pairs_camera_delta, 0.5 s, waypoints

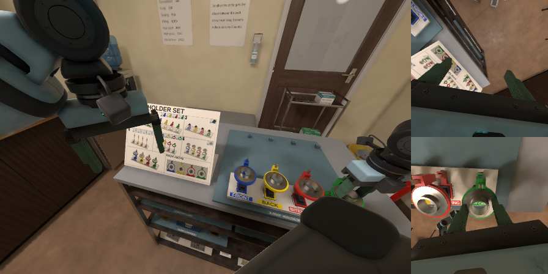R 428 164 404, 2 77 64, 100 -1 -2, 49. L -154 37 283, 0 81 59, -89 27 -36, 110. Base. Camera 1358, 0 -81 -59

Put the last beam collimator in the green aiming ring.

R: position x=+1 y=-33 z=-23 rotation rx=-0.5 ry=-0.3 rz=+0.4 grip=+26
